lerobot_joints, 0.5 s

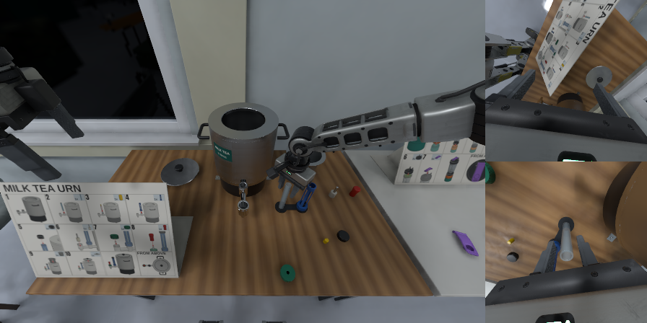R joints 98 30 -127 96 -85 57 -70, 447 -150 123, 0 0 -100, 74 67 0, 40. L joints 141 74 -120 117 -69 101 -28, 344 331 390, 0 0 -100, 94 35 0, 110. Torso joints 469. Base. Head 0 45. Camera 121 1 584, 71 1 -71, 1 -100 0
{"right_j1.pos": 98.0, "right_j2.pos": 29.5, "right_j3.pos": -126.7, "right_j4.pos": 95.5, "right_j5.pos": -85.5, "right_j6.pos": 56.8, "right_j7.pos": -69.7, "right_grip.pos": 36, "left_j1.pos": 141.2, "left_j2.pos": 73.8, "left_j3.pos": -120.1, "left_j4.pos": 116.6, "left_j5.pos": -69.3, "left_j6.pos": 101.5, "left_j7.pos": -28.4, "left_grip.pos": 100, "t1.pos": 468.6, "forward.pos": 0.0, "left.pos": 0.0, "turn_left.pos": 0.0, "pan.pos": 0.4, "tilt.pos": 45.0}

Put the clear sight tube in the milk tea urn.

{"right_j1.pos": 98.0, "right_j2.pos": 29.5, "right_j3.pos": -126.7, "right_j4.pos": 95.5, "right_j5.pos": -85.5, "right_j6.pos": 56.8, "right_j7.pos": -69.7, "right_grip.pos": 7, "left_j1.pos": 141.2, "left_j2.pos": 73.8, "left_j3.pos": -120.1, "left_j4.pos": 116.6, "left_j5.pos": -69.2, "left_j6.pos": 101.5, "left_j7.pos": -28.4, "left_grip.pos": 100, "t1.pos": 468.6, "forward.pos": 0.0, "left.pos": 0.0, "turn_left.pos": 0.0, "pan.pos": 0.3, "tilt.pos": 44.9}
